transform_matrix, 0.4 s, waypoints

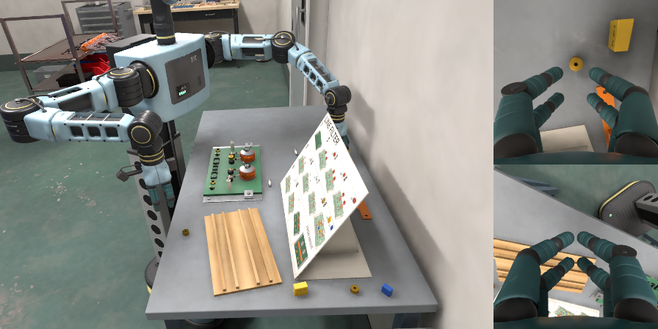R 301 -400 151, 0 0 -100, -81 59 0, 3, tips 19 -9 131, 19 9 131, -19 9 131, -19 -10 131. L 583 208 46, -1 0 -100, 97 23 -1, 30, tips 19 23 131, 19 -23 132, -19 -23 131, -19 23 131. Base. Camera 882 -922 713, -44 73 -53, 87 48 -6
right matrix: -0.592 -0.806 -0.004 0.301 -0.806 0.592 0.002 -0.400 0.000 0.004 -1.000 0.151; gripper: 0.003; thumb: 0.019 -0.009 0.131; index: 0.019 0.009 0.131; middle: -0.019 0.009 0.131; ring: -0.019 -0.010 0.131
left matrix: -0.229 0.973 -0.009 0.583 0.973 0.229 0.000 0.208 0.002 -0.009 -1.000 0.046; gripper: 0.030; thumb: 0.019 0.023 0.131; index: 0.019 -0.023 0.132; middle: -0.019 -0.023 0.131; ring: -0.019 0.023 0.131
base: 0.000 0.000 0.000

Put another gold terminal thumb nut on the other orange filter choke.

right matrix: -0.592 -0.806 -0.004 0.301 -0.806 0.592 0.003 -0.400 0.000 0.005 -1.000 0.150; thumb: 0.019 -0.010 0.131; index: 0.019 0.010 0.131; ring: -0.019 -0.009 0.131
left matrix: -0.229 0.973 -0.006 0.584 0.973 0.229 0.001 0.209 0.002 -0.006 -1.000 0.015; gripper: 0.029; thumb: 0.018 0.022 0.131
